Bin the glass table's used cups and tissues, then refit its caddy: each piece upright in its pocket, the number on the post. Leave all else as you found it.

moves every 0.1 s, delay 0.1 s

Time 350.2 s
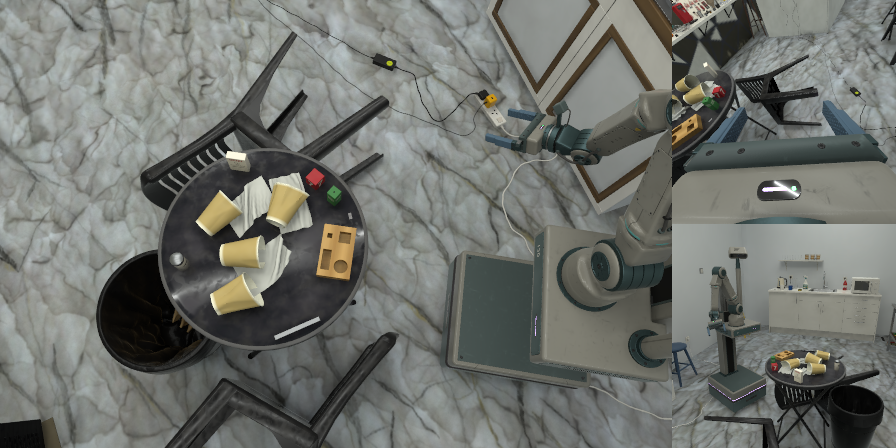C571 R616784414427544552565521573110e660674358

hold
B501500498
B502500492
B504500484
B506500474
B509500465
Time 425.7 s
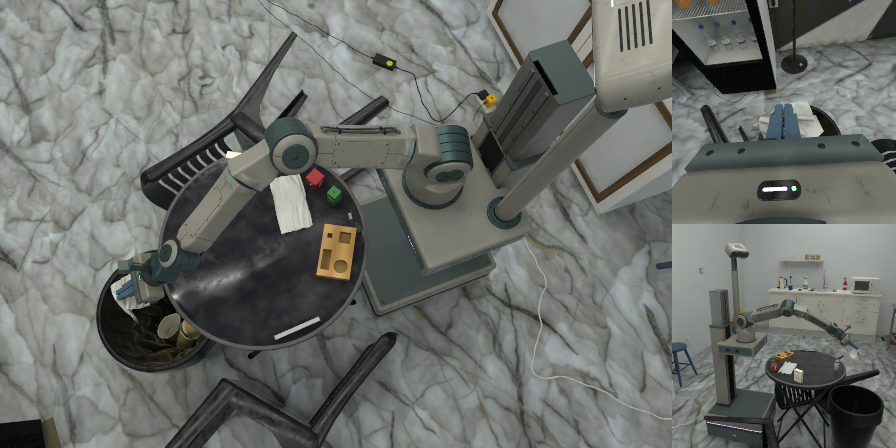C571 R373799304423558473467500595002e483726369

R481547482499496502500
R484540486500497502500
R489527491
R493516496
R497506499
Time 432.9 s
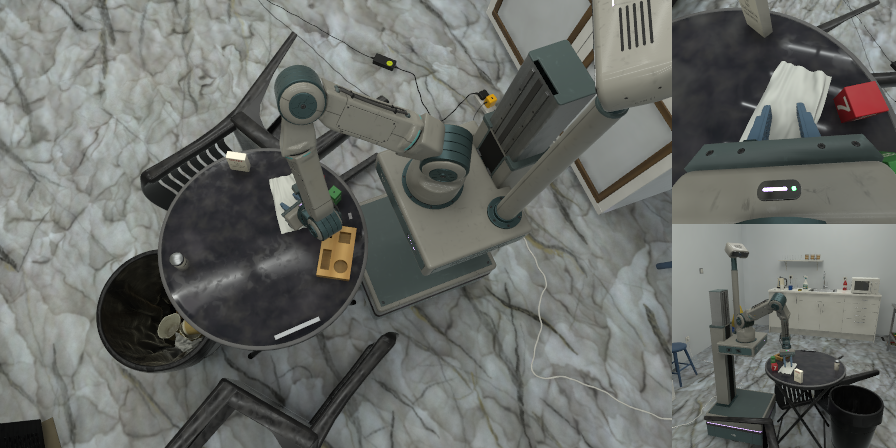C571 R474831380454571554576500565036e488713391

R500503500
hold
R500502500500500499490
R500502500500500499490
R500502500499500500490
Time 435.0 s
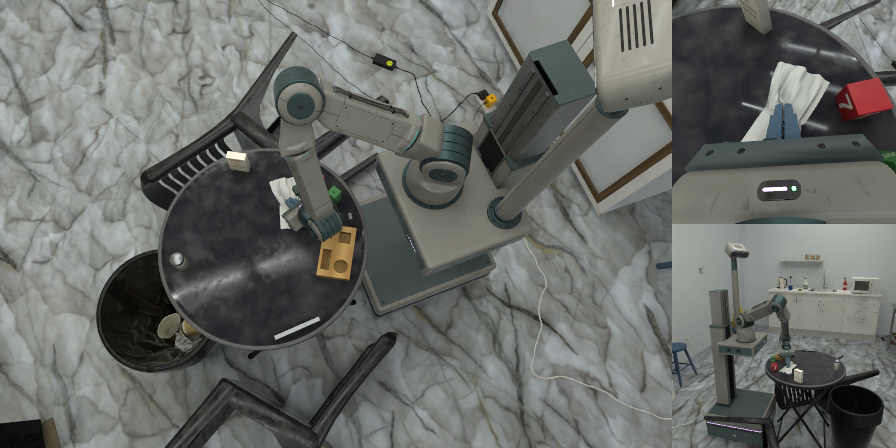C571 R474832380454571554576500564002e487715392

R499479500
R498463497500499500500
R494455492500497500500e527458502
R483465477500493499500
R472483463500488499500
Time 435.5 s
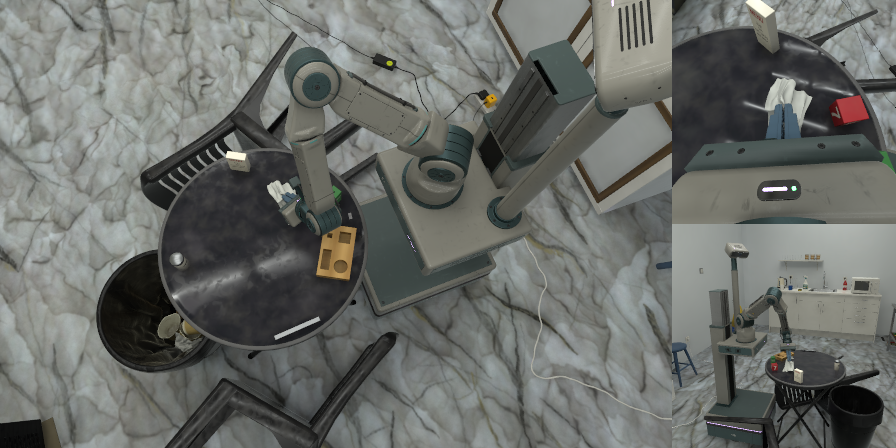C571 R472817378453571552575501567002e495704395

R465496453500485499500
R465500452500485499500e491510482
R465500452500485500500e490512484
R464501452499484500500e490512485
R464501451499484499500e491512484
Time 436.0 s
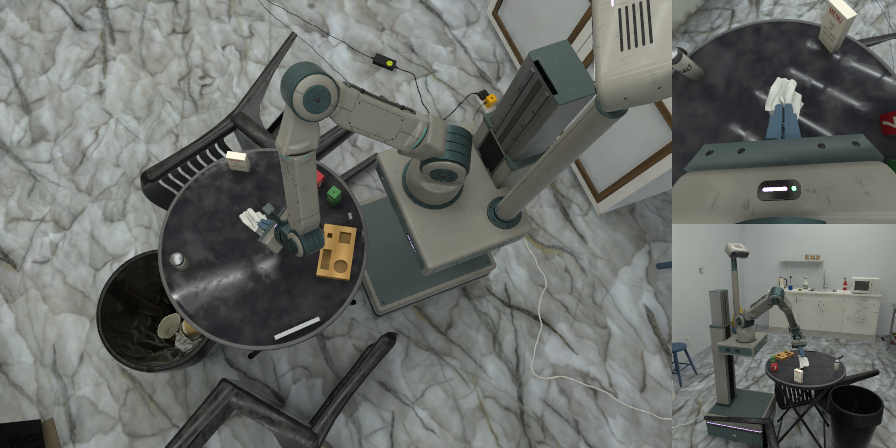C571 R455815355443572540556499583002e494704387

R464501452499484499500e491512485
R462501454499484499500e492513486
R459500456499484500500e492514488
R457501460500484500500e491516490
R454501462500483500500e491517492
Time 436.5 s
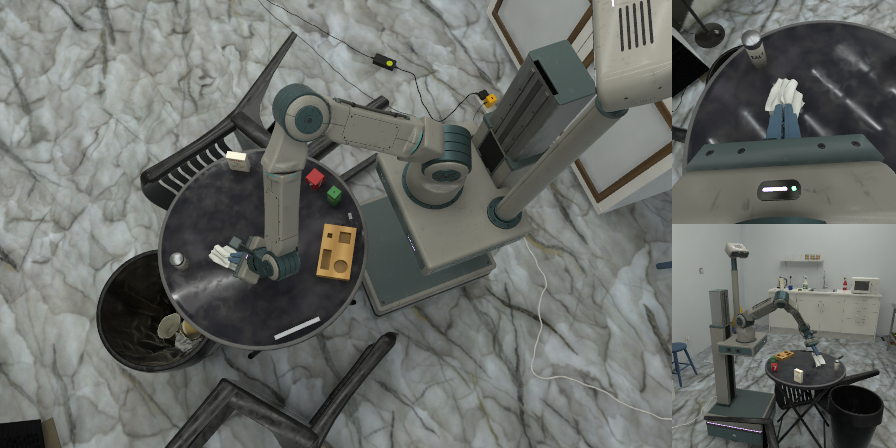C571 R435815331436573522532499595002e489710379

R453501465499483499500
R451501468499483499500
R448501473499484500500
R447501475499484500500
R446501478499484499500
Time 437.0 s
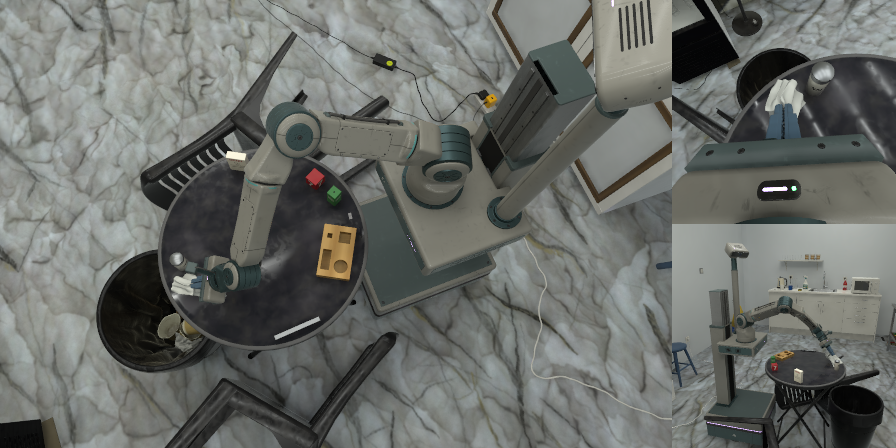C571 R411816315433574504504498600002e485719375

R446501479499484499500
R446501480499484499500
R447501479499485500500
R449501481499485500500
R452501482499486500500
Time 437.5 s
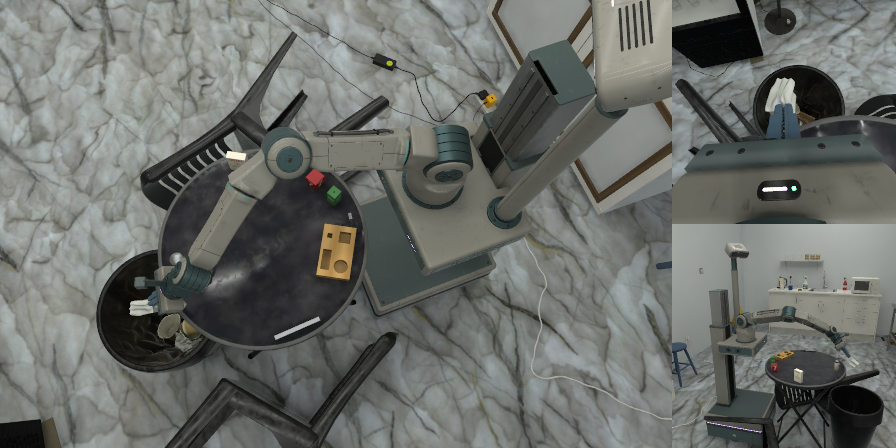C571 R384816304436576486477499597002e480736369

R460501487499488500500
R470502490499491500540
R483502495499495500540
R493502498500498500540
R498500500500500501516
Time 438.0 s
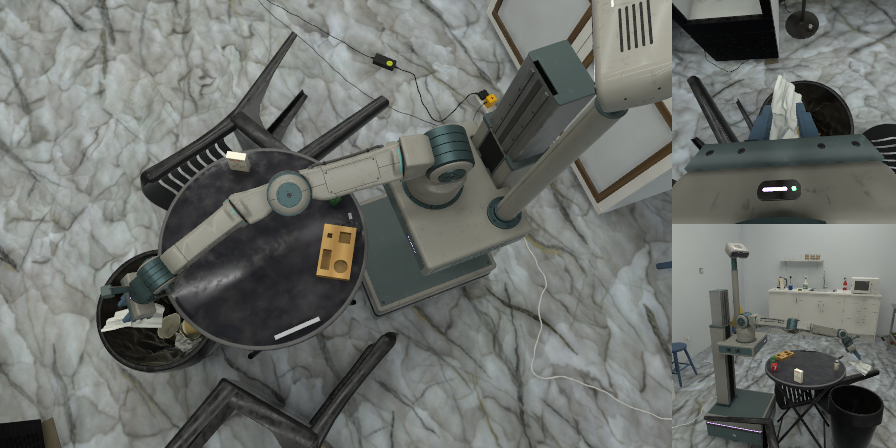C571 R369817298440576475462500593044e480758356

hold
R499500501500500500500
hold
hold
hold
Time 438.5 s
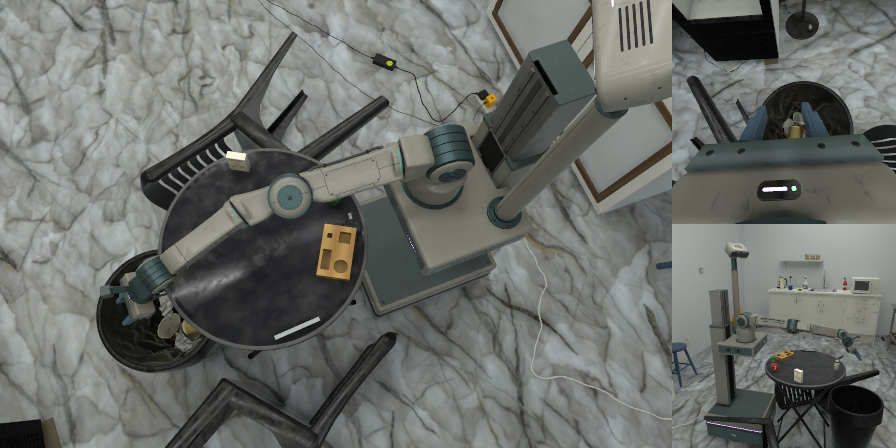C571 R368817298440576475462500592050e480760355

hold
hold
hold
hold
hold
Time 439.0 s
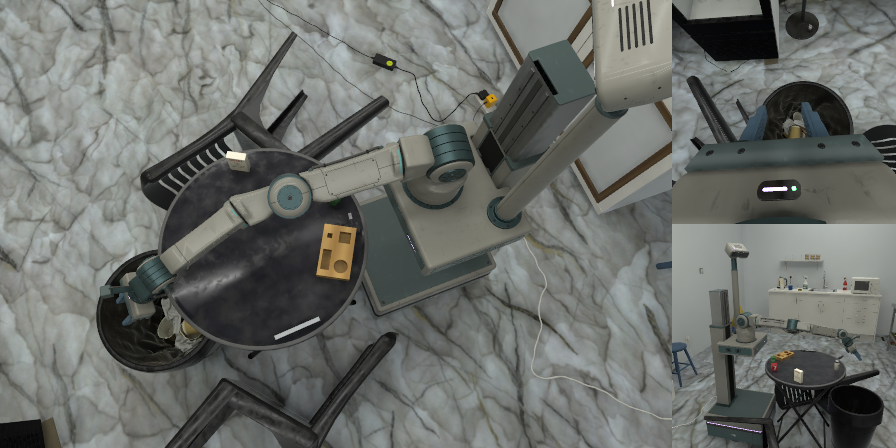C571 R368817298440576476462500592050e480760355

hold
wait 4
B496500500
B485500500
R501499500 B469500500
B453500500
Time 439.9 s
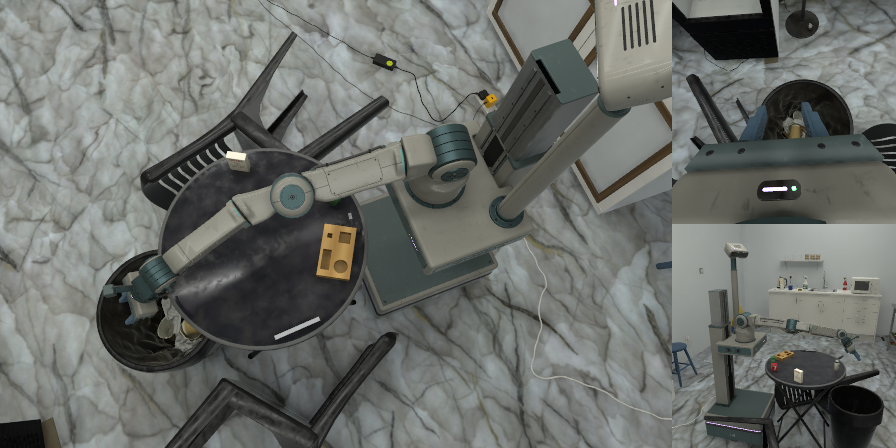C571 R371817299440576476462500592050e482760355

B443500500
B440500500
B444500500
B453500501
B466500501
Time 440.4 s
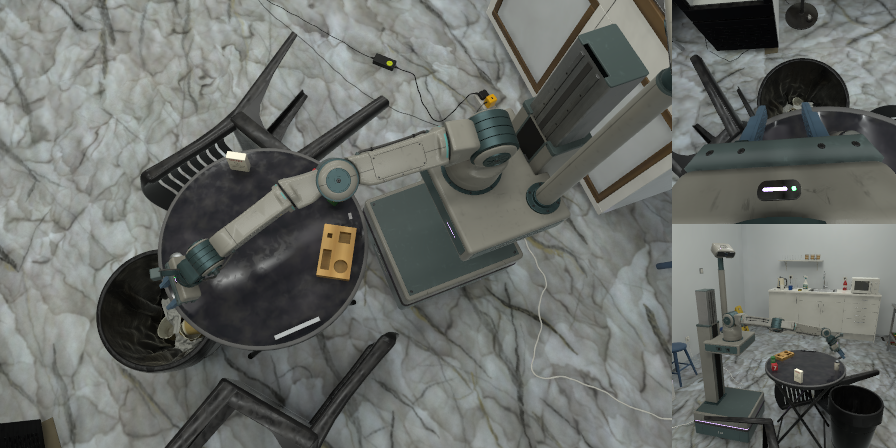C571 R398816309439576475462500592050e507759365

B483500500
hold
hold
hold
hold
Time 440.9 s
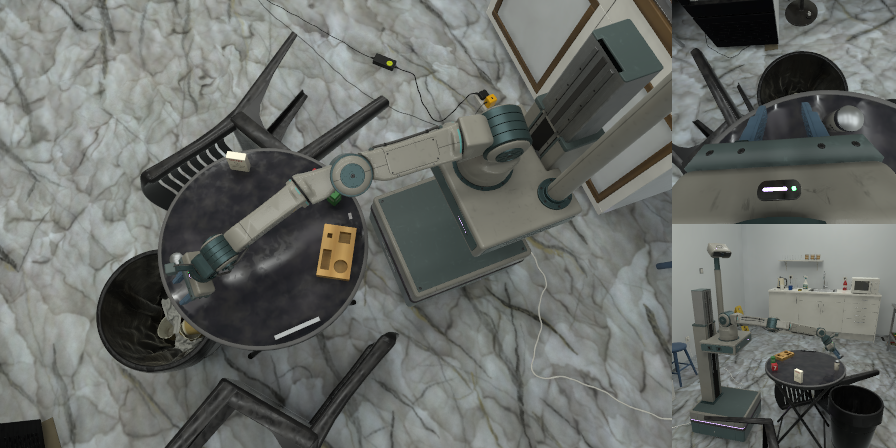C571 R403817311440576475462500592050e515759368

hold
hold
R504493505500501500494
R509487513500502501500
R513485531500504502500
R517491544500507502500
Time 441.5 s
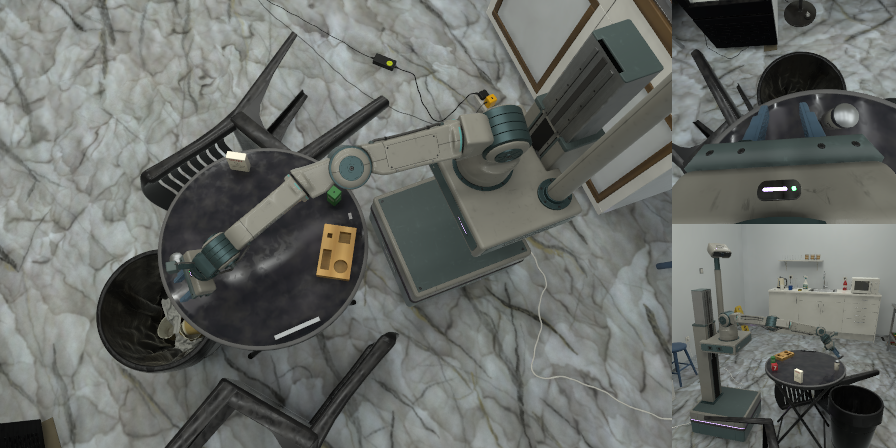C571 R405814313439575476463499593044e514754373

R519495552500508502500
R521496554499508502500
R521496554499509502500
R520495554500509501500e512466535
R520495553500509501500e513472534
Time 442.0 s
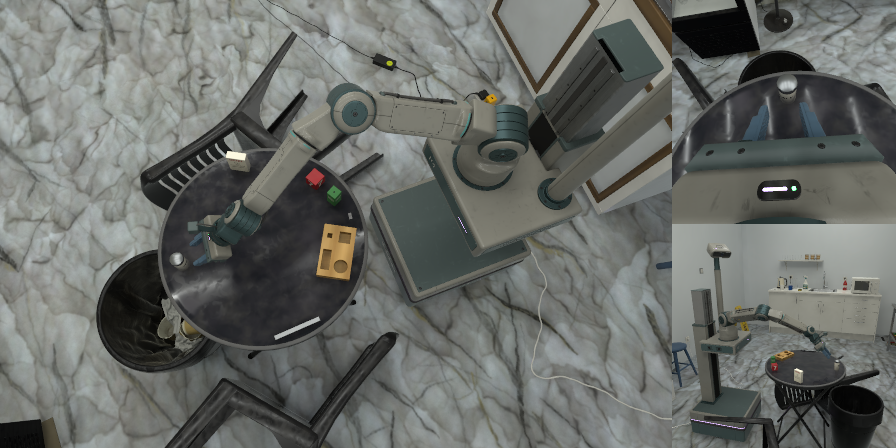C571 R415811338433572484476499597044e515731397

R519495554500509502500e514476535
R520495554500509502500e515479535
R520495553500508502500
R520496553500508502500
R519495554500509502500
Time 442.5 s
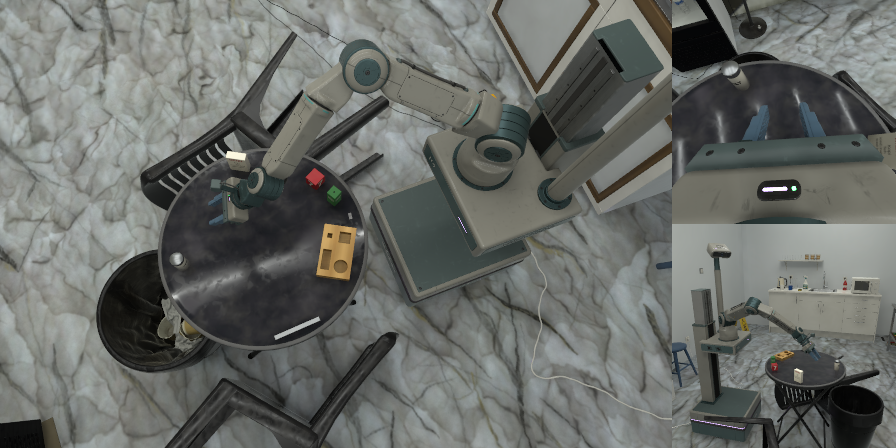C571 R425809365429570494490499600044e523719415

R519495554500509502500
R520496554499508502500
R520496555499508503500
R519498553500509503500
R516506545500508502500e514503528
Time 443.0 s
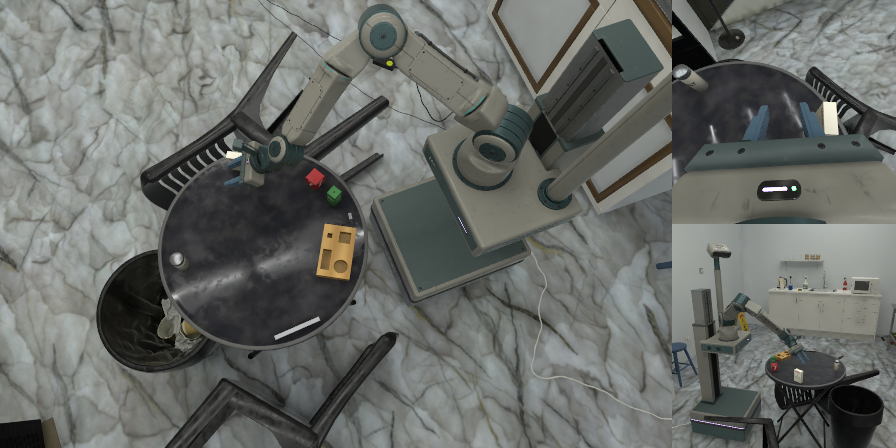C571 R435807392426567504505500600044e532712432

R512514534500507501500e508511524
R508515521500505501500
R504511509
R501504502
R500502501
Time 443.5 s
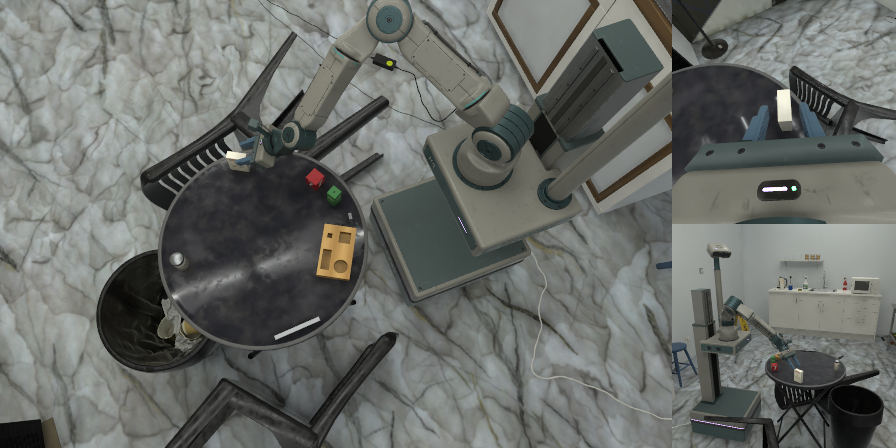C571 R441811407425565511515500599044e536716442

hold
hold
hold
R496507500500501500500
R491514501
R487521502
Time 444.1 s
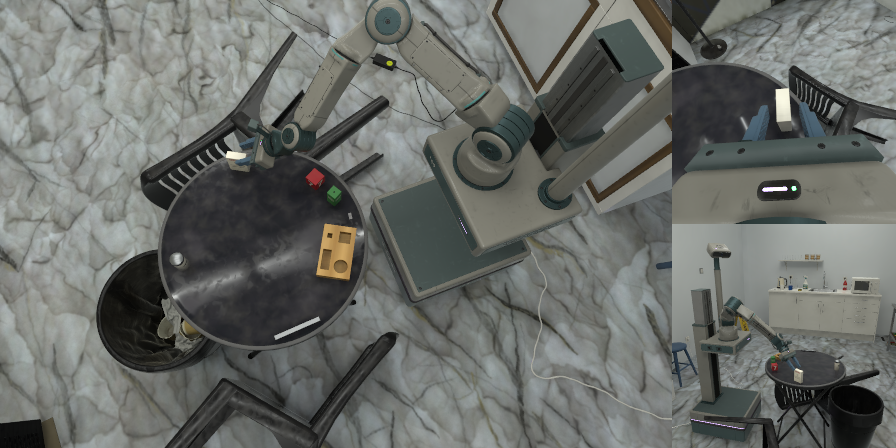C571 R440813408425565512516500599044e536717442

R486521503500501500500
R488521502
R490517501
R494510501
hold
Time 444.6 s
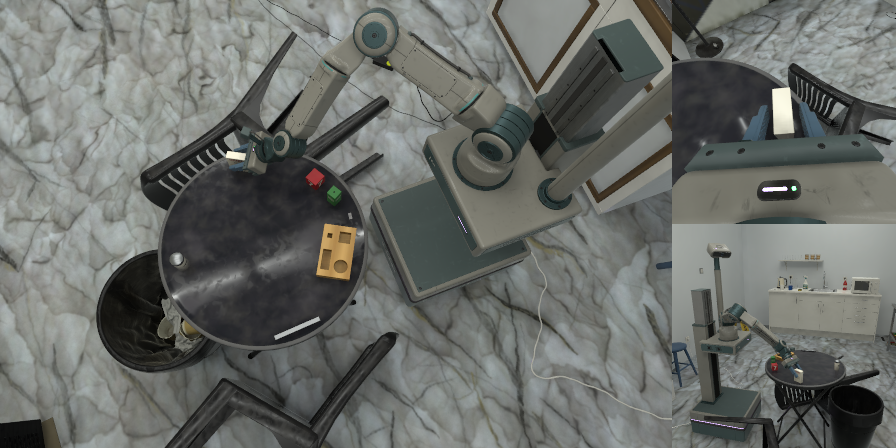C571 R434823409425565513517500599044e530727441

hold
R500500499500500500460
R500500500500500500460
R500500500500500500463
hold
